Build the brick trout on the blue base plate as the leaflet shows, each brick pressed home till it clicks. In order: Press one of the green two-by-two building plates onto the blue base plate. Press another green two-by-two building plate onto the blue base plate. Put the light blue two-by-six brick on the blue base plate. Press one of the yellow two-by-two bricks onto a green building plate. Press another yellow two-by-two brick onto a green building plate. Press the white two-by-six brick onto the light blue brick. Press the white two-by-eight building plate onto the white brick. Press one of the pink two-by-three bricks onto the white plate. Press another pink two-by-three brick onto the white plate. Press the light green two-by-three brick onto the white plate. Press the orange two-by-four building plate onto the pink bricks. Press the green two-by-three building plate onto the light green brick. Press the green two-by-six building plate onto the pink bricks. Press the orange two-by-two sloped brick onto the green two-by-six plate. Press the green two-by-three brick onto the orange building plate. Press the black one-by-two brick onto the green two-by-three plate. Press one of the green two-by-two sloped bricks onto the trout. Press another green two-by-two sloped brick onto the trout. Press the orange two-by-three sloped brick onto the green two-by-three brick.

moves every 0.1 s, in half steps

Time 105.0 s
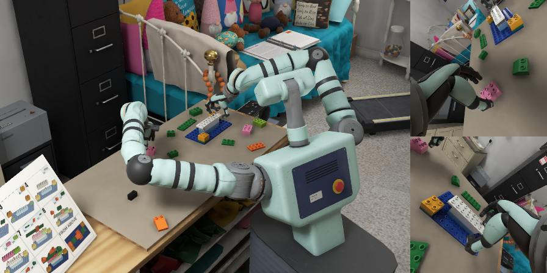C532 R514754691500600500419500559037t514507597i513575600m505537574e605692685 L449760653500600500482500402050t513492605i520429606m506429605e454725559

Rt500483507i506513505m500549532
Rt501488502i505504502m501539516
Rt500495500i504502500m501524502
Rm501511500
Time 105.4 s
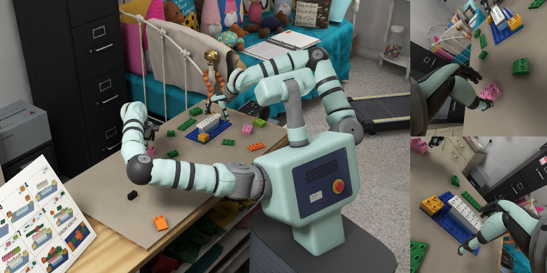C532 R514754691500600500419500559080t514489603i519587605m505583606e605692685 L449760653500600500482500402050t513492605i520429606m506429605e454725559

Rm501506500
R508494500500498500500t499505501i500493501m500493500
R518486500500494500500t499511501i500487501m500489500
R537484497500488500500t499512501i500486501m500489500
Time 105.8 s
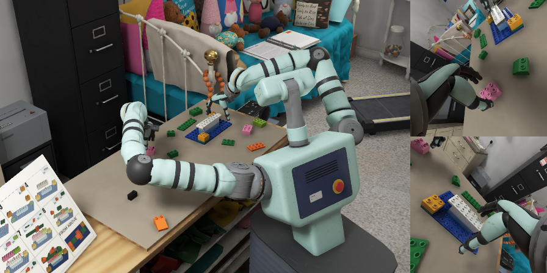C532 R515753691500600500418500557075t513494604i520582606m505581605e607692686 L449760653500600500482500402050t513492605i520429606m506429605e454725559

R560488496500482500500t500513500i500489500m500489500
R580500498500478500500t500506500i500496500m500495500
R593518496500472500500t500505500i500497500m500495500
R589528495498472500500t500504500
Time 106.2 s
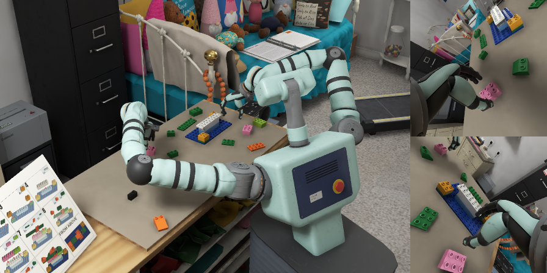C532 R531753690499600501410499543055t513505605i520572606m505573606e625695691 L449760653500600500482500402050t513492605i520429606m506429605e454725559

R576532497498476498500t501515499i499493500m500493499e570530518
R558528497500482498500t500502500i500499500m500499500
R539522498498488498500
R523514498498494498500
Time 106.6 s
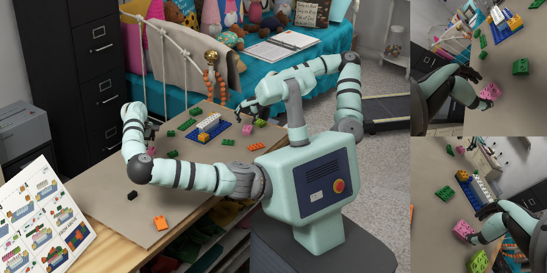C532 R544760690500600500404500529046t513511605i520569606m505570605e638700693 L449760653500600500482500402050t513492605i520429606m506429605e454724559

Rm500501500
hold
Rt500499500
hold
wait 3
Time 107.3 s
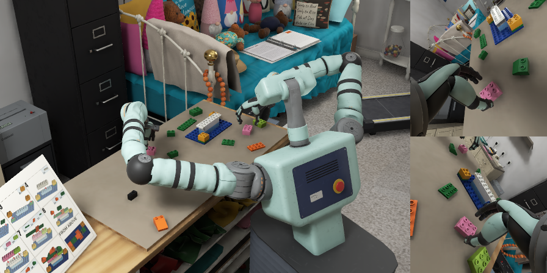C532 R545761690501600500404500529049t513508605i520570606m505571605e639700694 L449760653500600500482500402050t513492605i520429606m506429605e454724559

R501508496500500502500t500505500i500495500m500494500
R499520494500498502500t500511500i500489500m500489500
R499524496t500512500i500489500m500488500
R500522498t500511500i500489500m500489500
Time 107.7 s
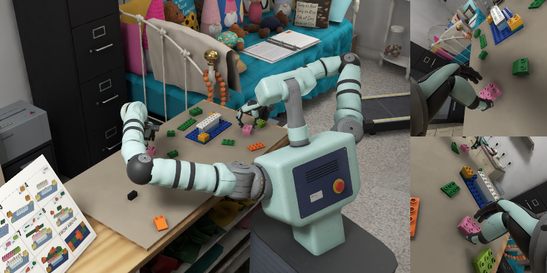C532 R544764689500600500404500528036t513514605i520564606m505563606e638702695 L449760653500600500482500402050t513492605i520429606m506429605e454724559

R502516498t500504500m500494500
R504510499t500499500i500498500m500499500
Rt501505499i499496499m500497499
Rt501509498i499495498m500495498
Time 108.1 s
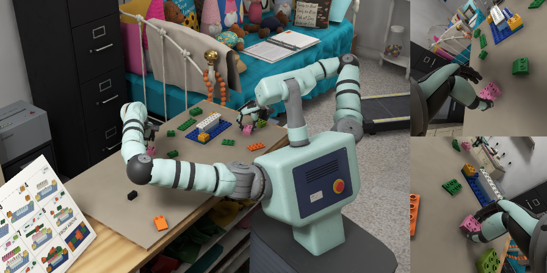C532 R544767689500600500404500528028t513518605i520559606m505559606e637703695 L449760653500600500482500402050t513492605i520429606m506429605e454725559

Rt501512497i499493498m500493498
Rt501512497
Rt501513497i499492499m500493498
Rt501514497i499492498m499492497
Ri499491498
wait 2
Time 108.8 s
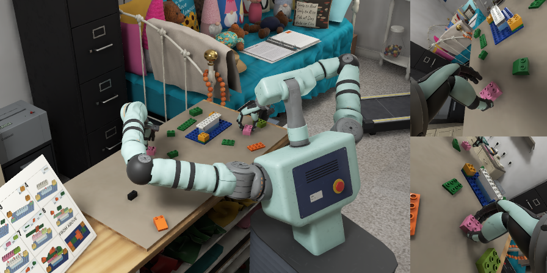C532 R544767689500600500404500528027t513519605i520558606m505558605e637703695 L449760653500600500482500402050t513492605i520429606m506429605e454724559

R502482498
R496466499500502500500
R475456501500508500500
R452454505500514500500
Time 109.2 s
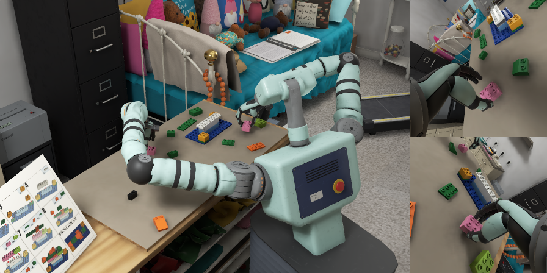C532 R542761689500600500405500530027t513519605i520558606m505558605e636700694 L449760653500600500482500402050t513492605i520429606m506429605e455724559

R429452508500520500500
R415450510500526500500e409466478
R406456510502528502500e400470470
R406464510502528502500e398482470
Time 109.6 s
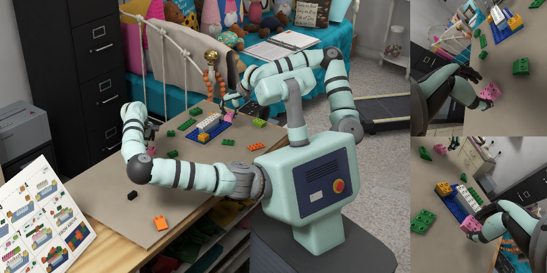C532 R523752692500600499412501547027t513519605i520558606m505558605e617693689 L449760653500600500482500402050t513492605i520429606m506429605e454725559

R416478510502524502500e407496473
R433492509502520502500
R458508506502514502500
R479514502
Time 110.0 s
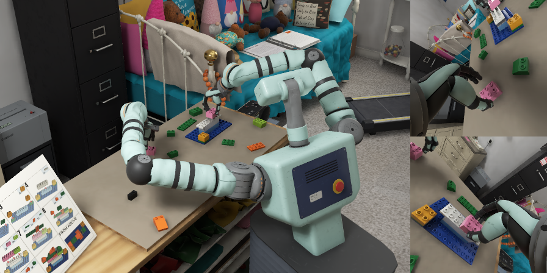C532 R509750693501600499419501559027t513519605i520558606m505558605e601693684 L449760653500600500482500402050t513492605i520429606m506429605e454725559

R494508501502502502500
hold
hold
hold
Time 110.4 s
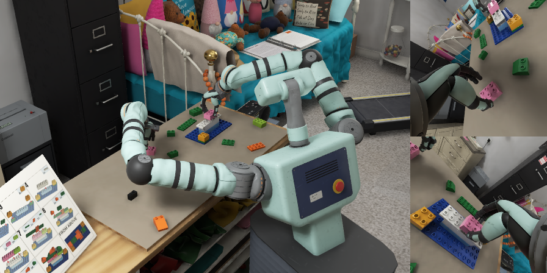C532 R507752694500600500420500561027t513519605i520558606m505558605e599693684 L449760653500600500482500402050t513492605i520429606m506429605e454725559

hold
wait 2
R502502498498500500500
R502506498
R502506500498498500500
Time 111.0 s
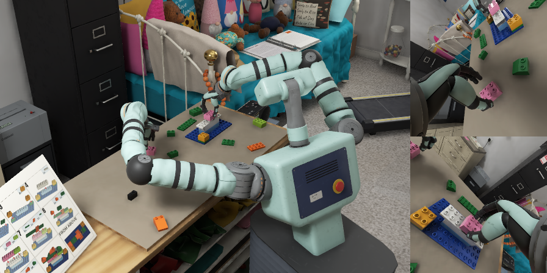C532 R506753694500600499420501561027t513519605i520558606m505558605e599694684 L449760653500600500482500402050t513492605i520429606m506429605e454725559

R502504500
R502502502
R502502502
hold
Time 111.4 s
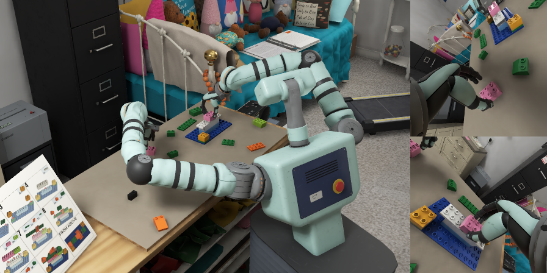C532 R506754694500600498420501560027t513518605i520558605m505558605e599695685 L449760653500600500482500402050t513492605i520429606m506429605e454725559

R504500499
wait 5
R504498499t500508498i500496499m500497499
R504496499t499500500i500499500m500499500
Rt500499500i500501500m500501500
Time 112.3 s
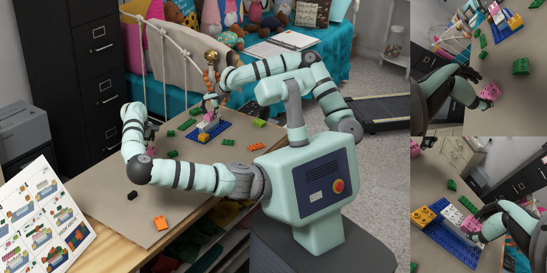C532 R506753694500600498420501560028t513518605i520558606m505558605e599695685 L449760653500600500482500402050t513492605i520429606m506429605e454725559

R502494498t500498500i500502500m500501500
R504482499t500498500i500502500m500502500
R504470499t500498500i500503500m500503500
R509472496t500493500i500509500m500508500
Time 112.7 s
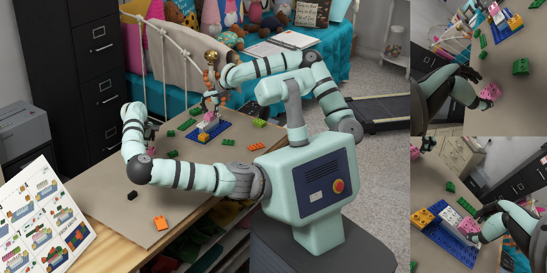C532 R507750694500600498420501560034t512515605i520561606m505561605e600694685 L449760653500600500482500402050t513492605i520429606m506429605e454725559

R516480489t500492500i500510500m500510500
R531492480502500500500
R540502473504500501500
R528508481
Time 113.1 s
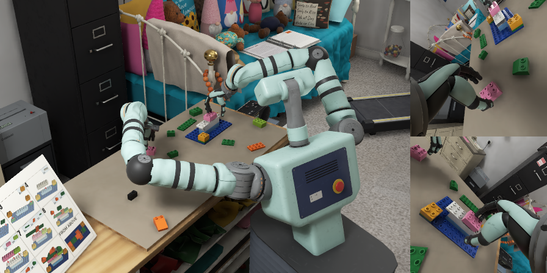C532 R513749690499600500420499560050t512508605i520570606m505570605e605690684 L449760653500600500482500402050t513492605i520429606m506429605e454725559

R512514492
R502520498
R502522500e487506502
R504526501
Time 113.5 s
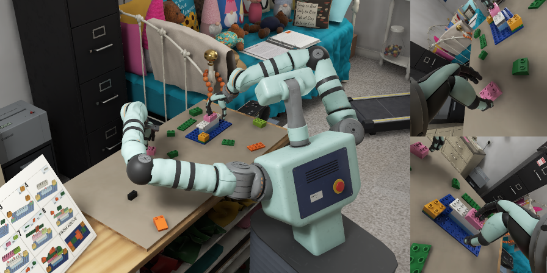C532 R513752689498600501420498560050t512508605i520570605m505570605e605690684 L449760653500600500482500402050t513492605i520429606m506429605e454724559

R502526500
hold
Rm501500501
R502524502
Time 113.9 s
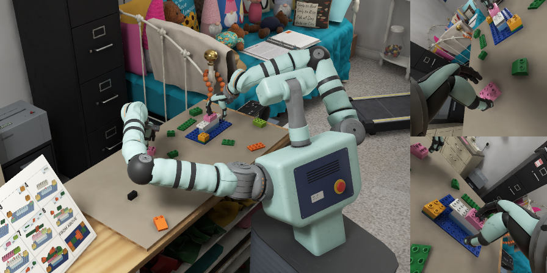C532 R513752689497600502420496560050t512508605i520570605m505570604e605690684 L449760653500600500482500402050t513492605i520429606m506429605e454725559

Ri500501500
hold
R502524500m501502502
R502520500 L500498502t500497500i500502500m500503500
R502500500 L497508504t500492500i500508500m500508500
R502478500m502502502 L497520505502498500500t500488500i500511500m500512500
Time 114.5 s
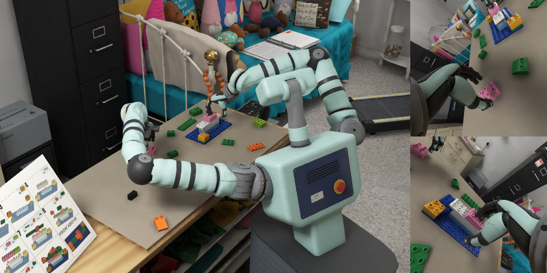C532 R513752689498600502420497560050t512507605i520571605m505570605e605690684 L448762653500600500482500402045t513490605i520432606m506432605e454725560

R502474500m501503502 L499522504t500489500i500512500m500512500
R505480497m500501500 L505518497t500490500i500506500m500505500
Rm499499499 L505512495t500500499i500506500m500505500
L504510499t501498499i499502499m499501499
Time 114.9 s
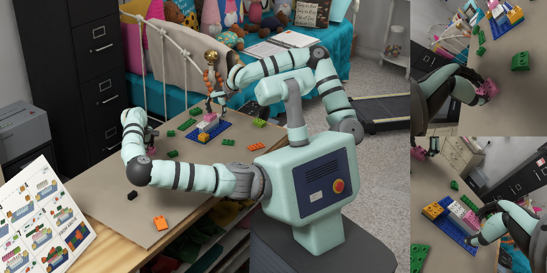C532 R513749689500600500420499560051t512507605i520571605m506572606e605689683 L448765654500600501483501402026t512480605i520441606m506442605e454726559

Lt502496499i499504499m499504499
L500508500t502493499m500503499
Lt502490499i500504499m500504499
L502500498t501489498
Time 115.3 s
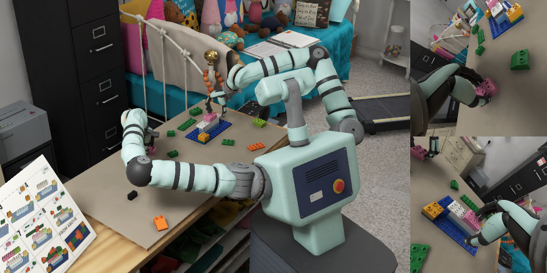C532 R513749689500600500420500560051t512507605i520571605m505571605e605689683 L448767654500600501482501402028t513482604i520442605m505442605e454726559

Lt501488498i499505499m500505499
hold
Lt501487497i499507498m500506498
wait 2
R511490496500498500500 L504482501t501486497m499506498
R522484492500494500500 L511464504500496500500
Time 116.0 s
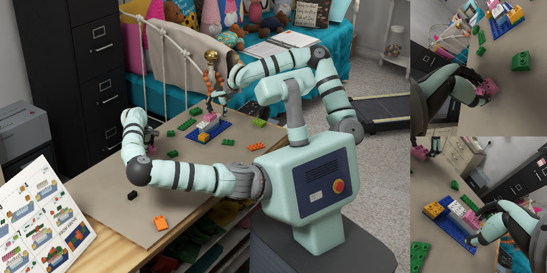C532 R514748689500600500420500559051t512507605i520571605m505571605e606689683 L448766654500600501482501402027t513482604i520443605m506442605e454726559

R537486487500488500500 L535456517500480500500
R553492482500482500500 L561456532500464500500
R568498477500476500500 L582456547500452500500
R577504472498472500500 L595458556500442500500
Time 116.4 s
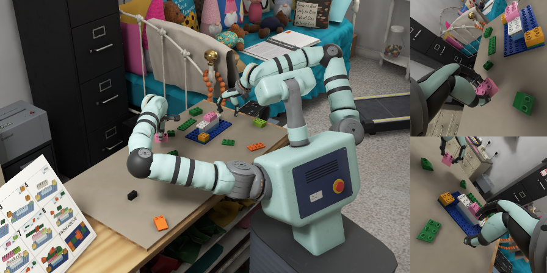C532 R526747684499600501411499546051t512507605i520571605m505571605e618689686 L462756662500600500513500401027t513482604i520443605m505442605e454723564

R581510471498470500500 L600460559500438500500
R579514473498470498500 L602462561500436500500
R568514475498474498500 L604468561500436500500
R555512478500480498500 L602474559502436500500
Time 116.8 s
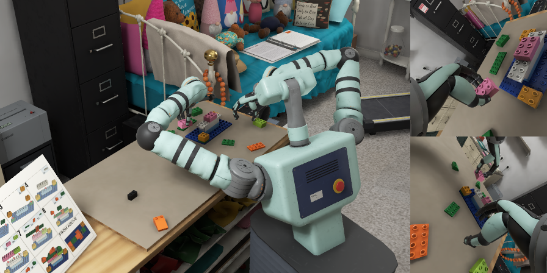C532 R542750679499600501404499527051t512507605i520571605m505571605e635694690 L485749676500600499557500418027t513482604i520443605m505442605e459713588

R540512483500486498500 L590480550502444500500t500486497e572438608
R527508489498490500500e522510502 L573486541502454500500
R514502493498494500500 L548498526502470500500
L524508511502484500500
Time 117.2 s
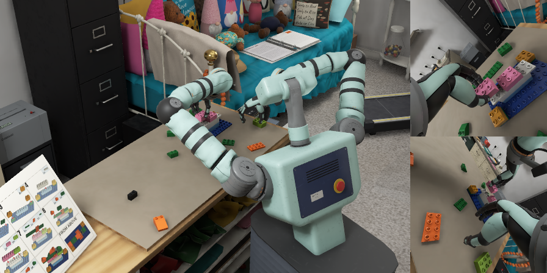C532 R547752677499600500402499520051t512507605i520571605m505571605e641696690 L499747684499600500579501439027t512482604i520443605m505442605e474702606

L508508502
hold
hold
hold
hold
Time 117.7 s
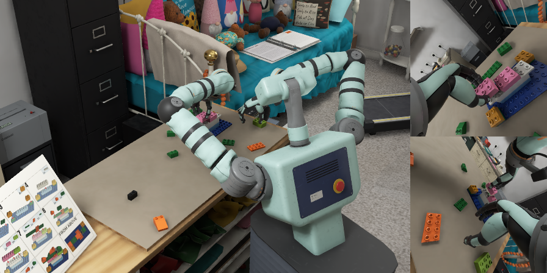C532 R547752677500600500402500520051t512507605i520571605m505571605e641696690 L499748684499600500580501440027t512482604i520443605m505442605e475702608

hold
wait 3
R499496496
L499496496
hold
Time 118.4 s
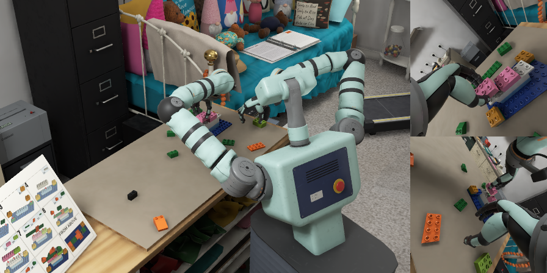C532 R546752677500600500402500520051t512507605i520571605m505571605e641696690 L499748684499600500580501440027t512482604i520443605m505442605e475702607

L500498498
R500498498
hold
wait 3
L500498498498496500500
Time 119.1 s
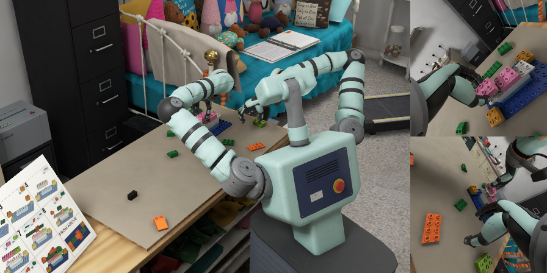C532 R546752677500600500402500520051t512507605i520571605m505571605e640696690 L499748684499600500580501440027t512482604i520443605m505442605e475702608

L502500498496494497500
L503510496
L503518496498500500500
L502516498
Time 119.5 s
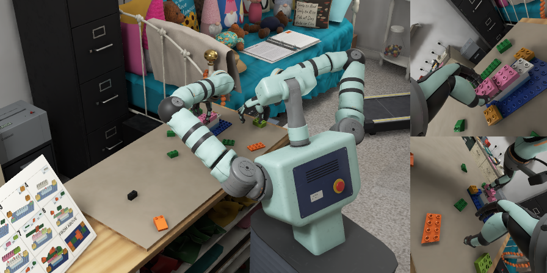C532 R546752677500600500402500520051t512507605i520571605m505571605e640696690 L499750684501600499581499442027t512482604i520443605m505442605e475702609

L500512502
L500508502
L498502500
L500500498
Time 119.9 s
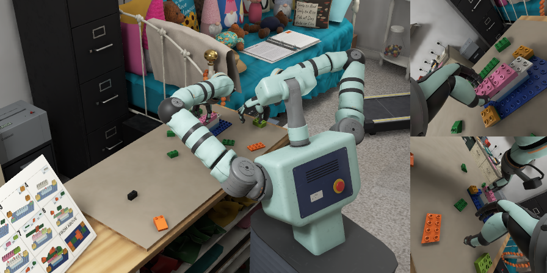C532 R546752677500600500402500520051t512507605i520571605m505571605e640696690 L499753685501600498581498442027t512482604i520443605m505442605e475703609

hold
hold
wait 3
L501500496
hold
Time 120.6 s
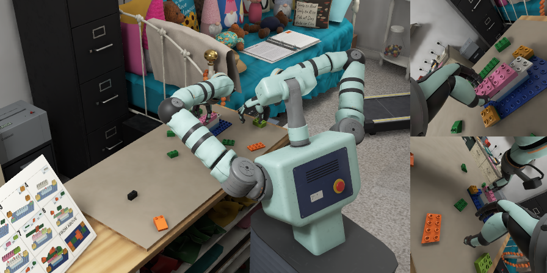C532 R546752677500600500402500520051t512507605i520571605m505571605e640696690 L499753684501600498581498442027t512482604i520443605m505442605e475704609

hold
L500496498t500489498i499504499m500505498
Lt500496500i500501500m500502500
L500496498t500501500i500499500m500499500
L501492496t500501500i500499500
L501482496t500501500i500498500m500498500
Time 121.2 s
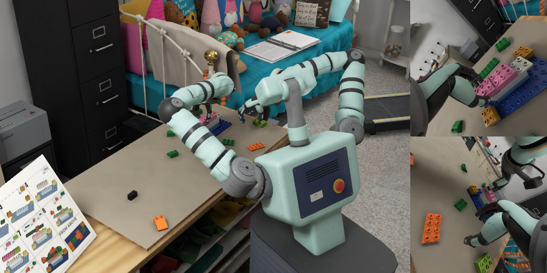C532 R546752677500600500402500520051t512507605i520571605m505571605e640696690 L499753684501600498581498442030t512484605i520441605m505441605e475703609

L503472496t500502500i500498500m500497500
L507474493t500505500i500494500m500493500
L516482489502500500500t501508500i500490500m500490500
L529492479i500491500
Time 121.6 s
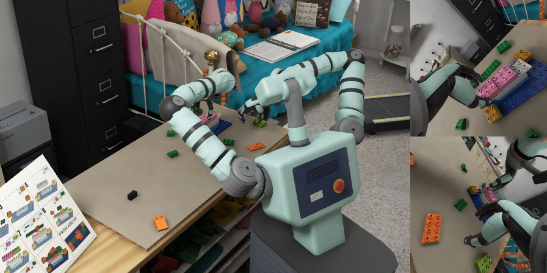C532 R546752677500600500402500520051t512507605i520571605m505571605e640696690 L500749684501600498581499442037t512486605i520437605m505436605e476701608

L536500472502500500500i500494500m500495500
L526508481
L510514492
L501520496
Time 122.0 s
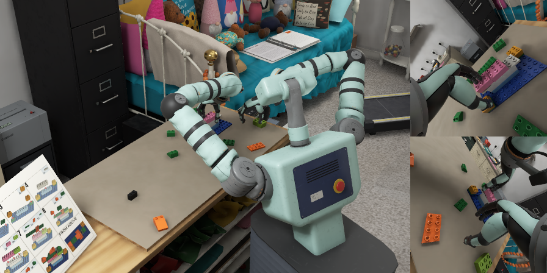C532 R546752677500600500402500520051t512507605i520571605m505571605e640696690 L506750680500600500581500442049t513492605i520430605m505430605e477699608

L500522498
L500526498
L498526500
L498526500m501499501
